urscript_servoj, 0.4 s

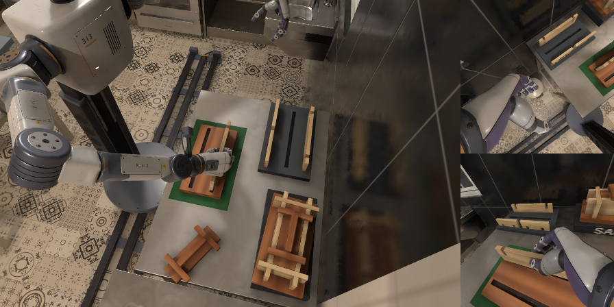R joints 103 34 -137 96 37 10 120, 559 -34 85, -27 69 -67, 94 33 -5, 7, tips 16 35 125, 21 57 126, 5 56 125, -12 55 121, -28 54 109. L joints 66 66 -39 87 91 -107 34, 493 399 251, -49 -37 -79, -84 -5 54, 80, tips 15 1 124, 21 -94 125, 4 -95 126, -12 -94 122, -27 -95 107. Torso joints 762. Base. Camera 839 -497 945, -25 46 -85, 88 48 1
servoj([1.7983, 0.5891, -2.3827, 1.6748, 0.6374, 0.1730, 2.0865]) # right
rq_move(237) # right
set_thumb([0.016, 0.035, 0.125]) # right
set_index([0.021, 0.057, 0.126]) # right
set_middle([0.005, 0.056, 0.125]) # right
set_ring([-0.012, 0.055, 0.121]) # right
set_little([-0.028, 0.054, 0.109]) # right
servoj([1.1454, 1.1460, -0.6771, 1.5239, 1.5899, -1.8645, 0.5949]) # left
rq_move(42) # left
set_thumb([0.015, 0.001, 0.124]) # left
set_index([0.021, -0.094, 0.125]) # left
set_middle([0.004, -0.095, 0.126]) # left
set_ring([-0.012, -0.094, 0.122]) # left
set_little([-0.027, -0.095, 0.107]) # left
set_torso([0.762])
set_base([0.000, 0.000, 0.0000])

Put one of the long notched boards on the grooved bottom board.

servoj([1.7651, 0.5945, -2.3581, 1.6669, 0.6301, 0.1575, 2.0623]) # right
rq_move(255) # right
set_thumb([0.014, 0.051, 0.119]) # right
set_index([0.020, 0.047, 0.122]) # right
set_middle([0.005, 0.050, 0.122]) # right
set_ring([-0.012, 0.053, 0.121]) # right
servoj([1.1459, 1.1461, -0.6770, 1.5263, 1.5900, -1.8654, 0.5973]) # left
set_middle([0.004, -0.094, 0.125]) # left
set_ring([-0.012, -0.095, 0.122]) # left
set_little([-0.027, -0.096, 0.107]) # left
set_base([0.000, 0.000, 0.0002])
